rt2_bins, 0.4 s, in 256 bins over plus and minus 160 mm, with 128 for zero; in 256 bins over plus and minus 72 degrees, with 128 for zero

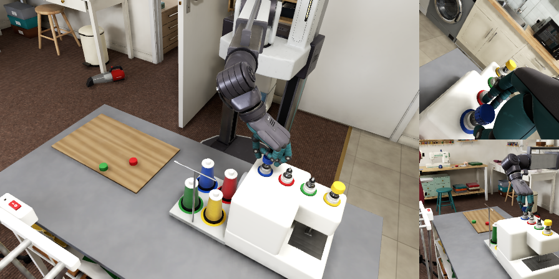R 641 368 274, 1 1 -100, -20 98 0, 35, tips 15 22 122, 24 73 123, 6 72 123, -9 31 78, -19 33 70. Base. Camera 1201 523 798, -65 -39 -65, -56 82 6

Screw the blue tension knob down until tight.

0 128 128 128 128 128 128 191 128 133 128 128 124 128 128 124 128 128 128 128 128 128 128 128 128 128
